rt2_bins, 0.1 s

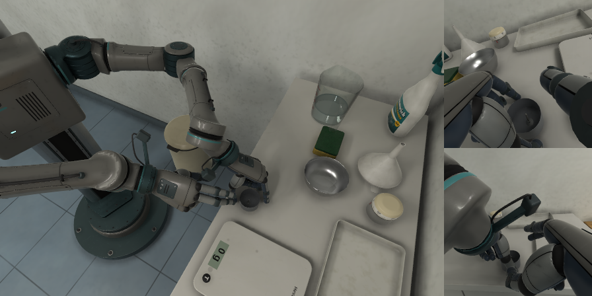R 600 271 91, 3 74 -68, 97 14 19, 71, tips 16 36 120, 24 124 108, 4 122 118, -8 26 68, -18 29 65. L 670 343 17, 21 -19 -96, -66 -75 0, 38, tips 21 -6 122, 21 -88 123, 5 -29 74, -8 -27 68, -18 -29 64. Camera 852 123 626, -47 35 -81, 64 77 -4

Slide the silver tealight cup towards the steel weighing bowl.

0 128 128 128 128 128 128 59 128 128 128 128 128 128 128 128 128 128 128 128 128 128 128 128 128 128 128 128 128 165 128 127 128 128 131 128 128 128 128 128 128 128 128 128 128
